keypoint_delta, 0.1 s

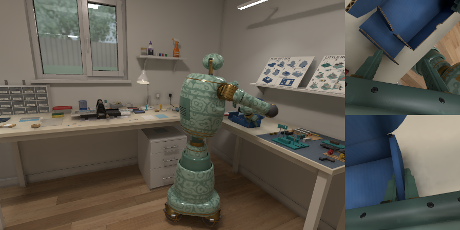R 756 475 1557, 62 75 25, 38 -1 -92, 9. L 628 356 1779, -1 94 -35, -48 -31 -82, 74. Base. Camera 501, 1 26 97, 100 -4 0

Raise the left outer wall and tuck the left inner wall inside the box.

R499504501506499494502499502 L491513527537478469500502486 B500500500
